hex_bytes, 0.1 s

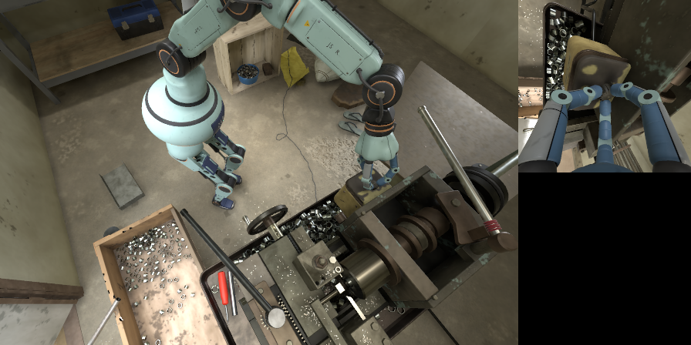R 300 590 287, 18 89 -42, 32 -46 -83, 16, tips 0 -12 145, 15 10 146, -15 10 147. Camera 1658, 0 88 47, 100 0 0

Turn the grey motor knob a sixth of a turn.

8067FE7FF8027968C9FEB800800800800800800800800800
